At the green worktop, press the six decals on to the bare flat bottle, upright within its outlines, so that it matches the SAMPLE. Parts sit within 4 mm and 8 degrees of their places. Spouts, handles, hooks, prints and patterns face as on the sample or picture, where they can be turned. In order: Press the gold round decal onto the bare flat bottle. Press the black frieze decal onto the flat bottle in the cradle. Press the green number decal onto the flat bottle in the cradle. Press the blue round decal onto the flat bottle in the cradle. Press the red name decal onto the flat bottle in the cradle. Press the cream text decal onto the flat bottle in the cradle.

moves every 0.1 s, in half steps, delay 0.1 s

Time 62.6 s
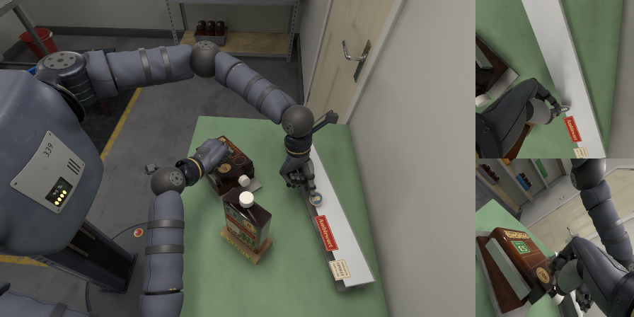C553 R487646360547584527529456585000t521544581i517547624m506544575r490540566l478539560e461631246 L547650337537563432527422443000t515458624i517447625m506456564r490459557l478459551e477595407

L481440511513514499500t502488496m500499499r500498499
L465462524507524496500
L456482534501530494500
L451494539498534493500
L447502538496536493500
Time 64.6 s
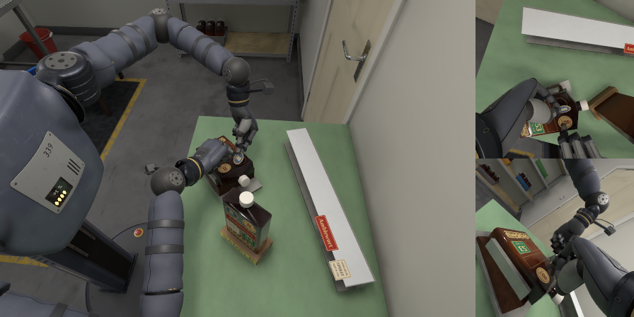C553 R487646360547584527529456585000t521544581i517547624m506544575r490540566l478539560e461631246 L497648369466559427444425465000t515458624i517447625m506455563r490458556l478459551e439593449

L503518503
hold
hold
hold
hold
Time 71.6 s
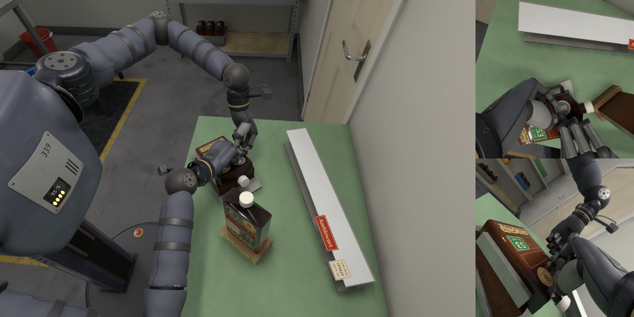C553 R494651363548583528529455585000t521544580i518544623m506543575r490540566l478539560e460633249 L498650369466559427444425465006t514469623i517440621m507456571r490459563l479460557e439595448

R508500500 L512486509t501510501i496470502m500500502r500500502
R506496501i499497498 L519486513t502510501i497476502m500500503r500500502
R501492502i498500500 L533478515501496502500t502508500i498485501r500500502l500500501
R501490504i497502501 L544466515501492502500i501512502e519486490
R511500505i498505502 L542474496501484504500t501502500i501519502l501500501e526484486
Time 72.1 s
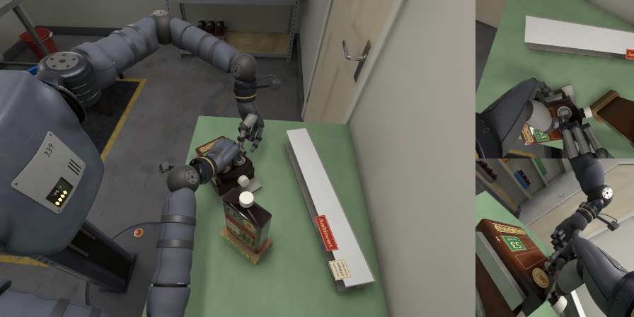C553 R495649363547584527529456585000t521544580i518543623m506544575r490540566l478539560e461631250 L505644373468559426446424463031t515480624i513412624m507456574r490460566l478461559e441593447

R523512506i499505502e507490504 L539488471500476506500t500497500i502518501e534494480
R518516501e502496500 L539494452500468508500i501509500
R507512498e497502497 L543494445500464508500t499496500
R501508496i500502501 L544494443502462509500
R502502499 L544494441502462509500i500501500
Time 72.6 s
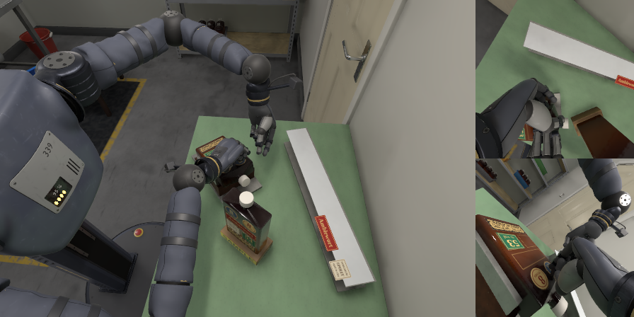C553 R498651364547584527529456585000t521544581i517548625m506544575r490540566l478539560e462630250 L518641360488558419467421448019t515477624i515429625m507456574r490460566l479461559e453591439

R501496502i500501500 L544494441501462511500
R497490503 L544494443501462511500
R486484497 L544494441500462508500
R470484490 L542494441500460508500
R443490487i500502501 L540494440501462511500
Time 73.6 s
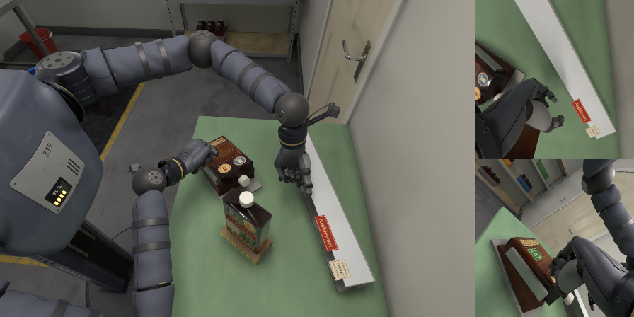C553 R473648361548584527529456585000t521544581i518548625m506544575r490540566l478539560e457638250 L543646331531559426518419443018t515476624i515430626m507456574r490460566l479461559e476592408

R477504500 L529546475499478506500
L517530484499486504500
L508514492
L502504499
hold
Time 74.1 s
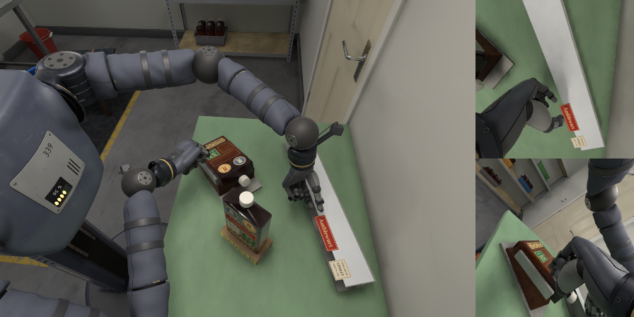C553 R470649361547584527529456585000t521544581i518548625m506544575r490540566l478539560e456639250 L548653327538559429527420447018t515476624i515430626m507456574r490460566l479461559e479596401

hold
hold
hold
hold
L498498500
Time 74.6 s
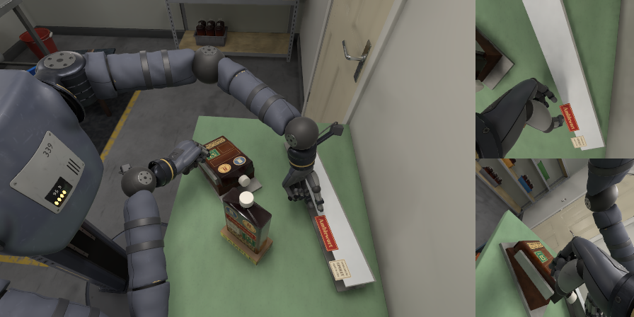C553 R470649361547584527529456585000t521544581i518548625m506544575r490540566l478539560e456639250 L548653327538559429527420447018t515476624i515430626m507456574r490460566l479461559e479596401

hold
hold
hold
L500510498t500496500i500505500
L504520493
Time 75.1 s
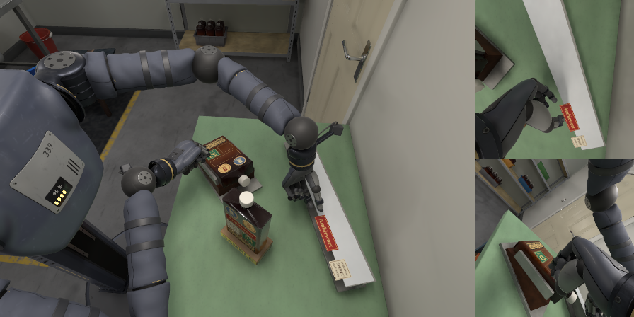C553 R470649361547584527529456585000t521544581i518548625m506544575r490540566l478539560e456639250 L548654327538559429527419447017t515476624i515431626m507456574r490460566l479461559e479596401

L505526487t500496500i500506500
L506526483t500496500i500506500
L504520483t500496500i500506500
L503510482t500496500i500506500
L501504490t500496500i501506500
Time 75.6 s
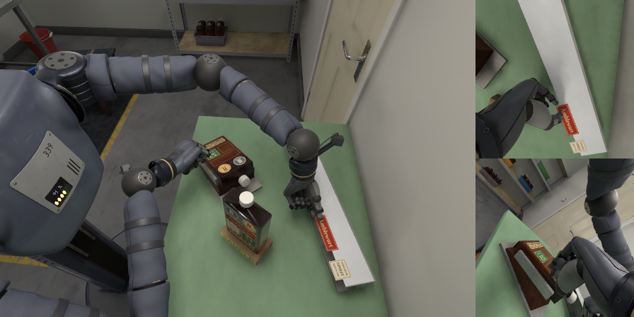C553 R470649361547584527529456585000t521544581i518548625m506544575r490540566l478539560e456639250 L549659323538560429527420447006t515469624i515439626m507456574r490460566l479461559e480599396

Lt500496500i501506500
Lt500496500i501507500
Lt500496500i501506499
Lt500496500i501505499
Lt500496500
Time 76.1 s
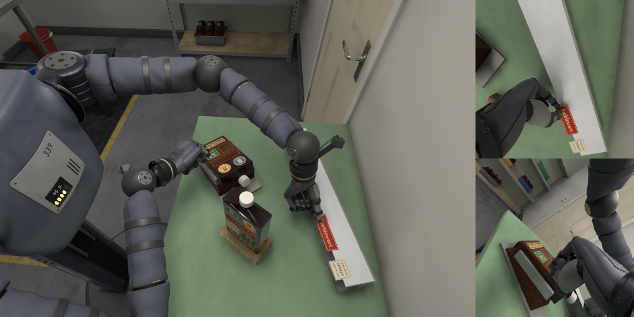C553 R470649361547584527529456585000t521544581i518548625m506544575r490540566l478539560e456639250 L549659322538559429527420447000t515464624i517448625m507456574r490460566l479461559e480599396

L500500500t500496500i500501500
Lt500498499i500503499
Lt501494498i501508497m500500498r500500498l500500499
Lt501489496i502513495m500500497r500500497l500500497
Lt501487495i502512495m500500497
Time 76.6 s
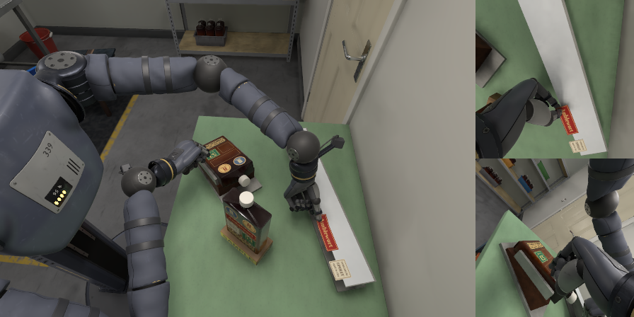C553 R470649361547584527529456585000t521544581i518548625m506544575r490540566l478539560e456639250 L549659322538559429527419447000t515462624i517450625m507456572r490460565l479461558e480599396

L500496498t501486495i502512495m500500497r500500497
L500492498m500500497r500500497l501499498
L501488496m500500497l501499498
L501484496m500500497r500500497l501499498
L501480494t502488496m500500497l500500498
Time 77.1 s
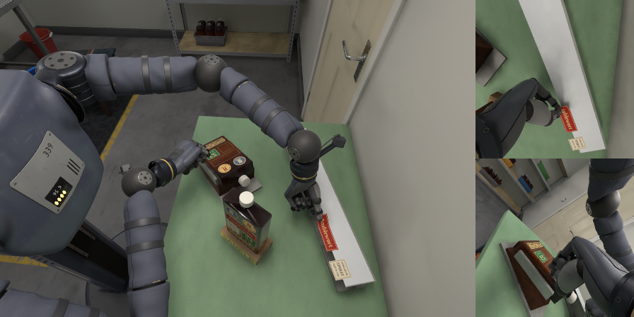C553 R470649361547584527529456585000t521544581i518548625m506544575r490540566l478539560e456639250 L549657321538559429527420447000t515461624i517451625m507456567r490460560l479459554e480598395

L500476492m500500497r500500497l500500498
L500474492
L502472492m500500497r500499498l500499498
L501470494498500500500
L500466498
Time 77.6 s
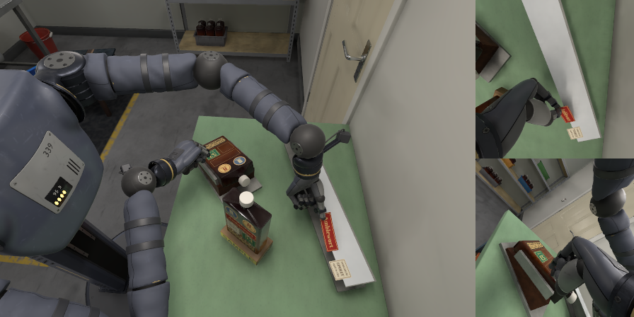C553 R470649361547584527529456585000t521544581i518548625m506544575r490540566l478539560e456639250 L550650319538559429527419447000t515461624i517451625m507456563r491459557l479459552e481595394

L500448502496500499500m500499499r499499499l500499499
L497432505494502499500
L480434520493510496500
L463452538493520494500r500499499e481478567
L451474555495530495500
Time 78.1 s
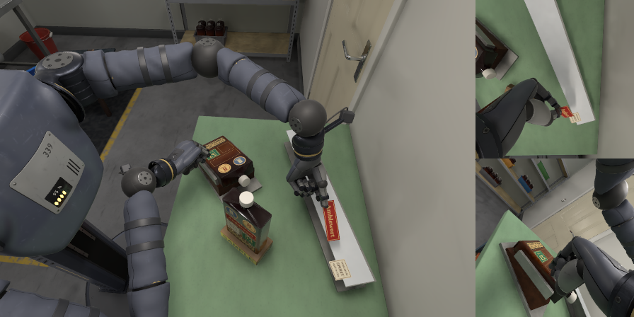C553 R470649361547584527529456585000t521544581i518548625m506544575r490540566l478539560e456639250 L546635323534554423520416450000t515461624i517451625m507455562r490458556l478458551e478589404

L442492566498536493500
L439500567498536493500
L437502566498538493500
L435502568498538493500
L437500568498538491500
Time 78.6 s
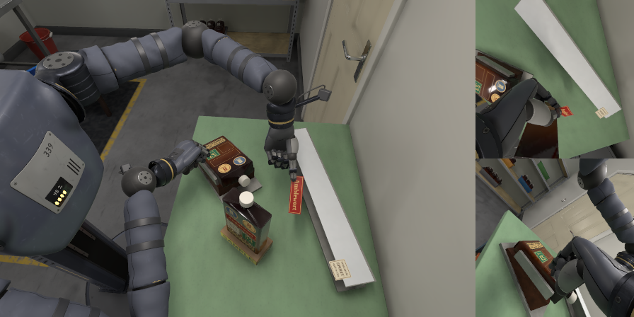C553 R470649361547584527529456585000t521544581i518548625m506544575r490540566l478539560e456639250 L526634343507551414494414449000t515461624i517451625m507455562r490458556l478458551e466591426

L437500568498538493500
L437500566498538493500
L437500566496538493500
L437502566498538493500
L440504563498536493500
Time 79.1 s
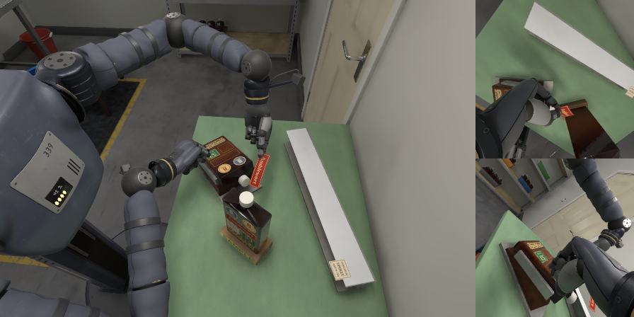C553 R470649361547584527529456585000t521544581i518548625m506544575r490540566l478539560e456639250 L509634360483549414473414456000t515461624i517451625m507455562r490458556l478458551e449592442

L443510560496536493500
L446518556496534493500
L450524551497530495500
L453530546497528497500
L458534541497526497500
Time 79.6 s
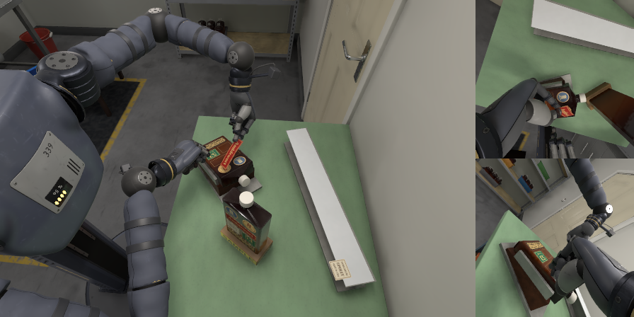C553 R470649361547584527529456585000t521544581i518548625m506544575r490540566l478539560e456639250 L494639375461547421457415470000t515461624i517451625m507455562r490458556l478458551e434593451

L476538529497518497500
L494538517498510500500
L503530505500506500500
L506522500
L504512499
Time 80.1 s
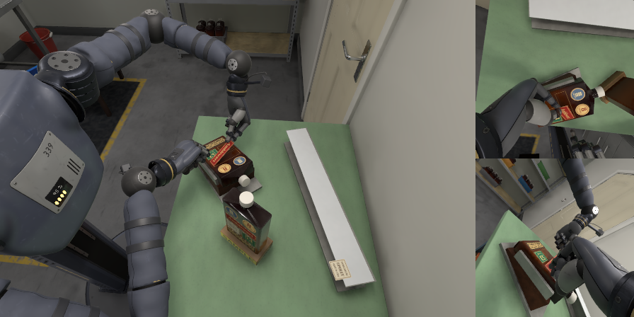C553 R471649361547584527529456585000t521544581i518548625m506544575r490540566l478539560e456639250 L491648379454547425453415476000t515461624i517451625m507455562r490458556l478458551e432595451

L502504499
hold
L500500500
hold
hold
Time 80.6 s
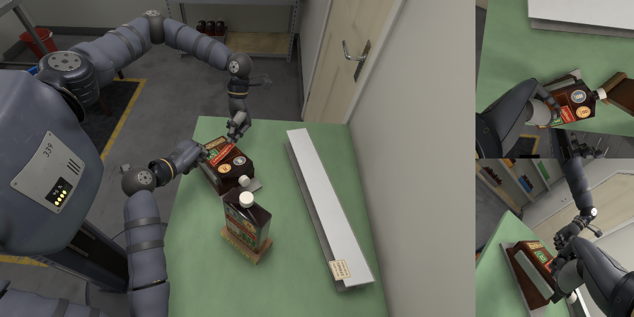C553 R470649361547584527529456585000t521544581i518548625m506544575r490540566l478539560e456639250 L492648379454547425453415476000t515461624i517451625m507455562r490458556l478458551e433595451

R509500504 L502500499500498500500
R520502511 L504500499500496498500
R534502521 L504506499504496493500
R546502528500498500500 L505514497507496487500
R550504529 L503520497510494484500
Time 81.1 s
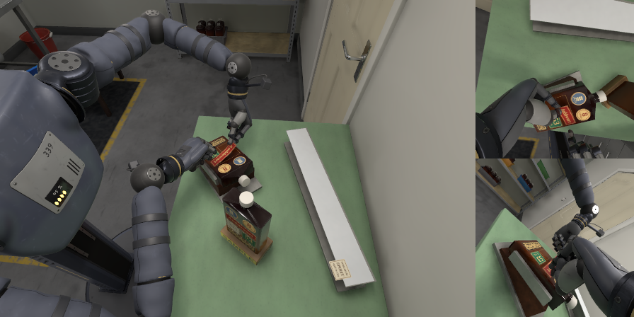C553 R479649366547584527529456585000t521544581i518548625m506544575r490540566l478539560e458637253 L493651379460552425449419471000t515461624i517451625m507455562r490458556l478458551e432595452

R549506527 L501518496510494484500
R536510520 L499512496507496489500
R520514511 L500506498504498493500
R510516502 L500504498
R505516497e500500494
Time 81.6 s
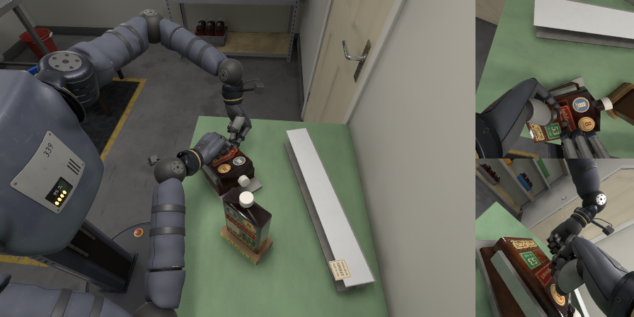C553 R486652370547584527529456585000t521544581i518548625m506544575r490540566l478539560e459636257 L493653378466559427444425466000t515461624i517451625m507455562r490458556l478458551e430595452

R501514494
R500514494
R500518494 L498500500
R502520492i500498499
R503520495i500497499
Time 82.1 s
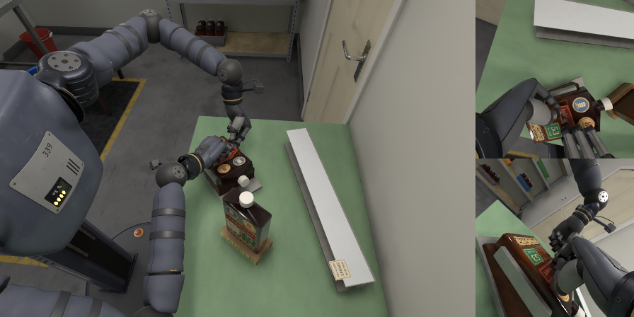C553 R486654369548583529528455585000t521544581i517551626m506544575r490540566l478539560e458637255 L493653378466559427444425466000t515461624i517451625m507455562r490458556l478458551e430595452

Ri500495499
Ri500496499
R505520495i501494498
R505520495i500495498 Lt500505500i500501500l501500500
Ri501493498 Lt501503499i500501500
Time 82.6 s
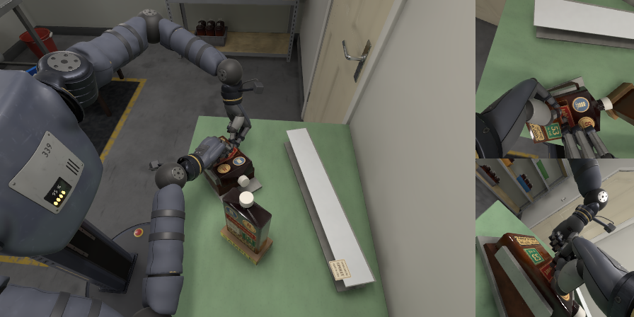C553 R485654369548583529528455585000t521544581i516552626m506544575r490540566l478539560e458637255 L493653378466559427444425466000t515463624i517451625m507455562r490458556l479458551e430595452

Ri501494498 Li500500499
Ri502490497 Lt501503499
Ri501492498 Lt501505499
Lt501507500
Ri501490497 Lt500508501
